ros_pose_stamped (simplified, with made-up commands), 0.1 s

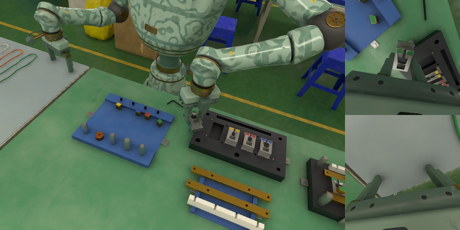R 359 -310 13, 0 0 -100, 0 -100 0, 110. L 302 322 92, -1 -1 -100, -84 54 0, 38. Base. Camera 794 529 644, -59 -35 -73, -60 80 11
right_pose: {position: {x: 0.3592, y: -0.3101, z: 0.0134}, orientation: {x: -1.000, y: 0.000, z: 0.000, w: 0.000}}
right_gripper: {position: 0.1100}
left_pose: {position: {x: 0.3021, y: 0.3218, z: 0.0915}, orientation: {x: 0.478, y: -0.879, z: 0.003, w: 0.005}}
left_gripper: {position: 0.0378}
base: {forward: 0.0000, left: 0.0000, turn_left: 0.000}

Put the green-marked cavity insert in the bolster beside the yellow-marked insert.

right_pose: {position: {x: 0.3590, y: -0.3101, z: 0.0135}, orientation: {x: -1.000, y: 0.000, z: 0.000, w: 0.000}}
left_pose: {position: {x: 0.2929, y: 0.3333, z: 0.0925}, orientation: {x: 0.403, y: -0.915, z: 0.003, w: 0.006}}
left_gripper: {position: 0.0003}
base: {forward: 0.0001, left: -0.0001, turn_left: 0.000}
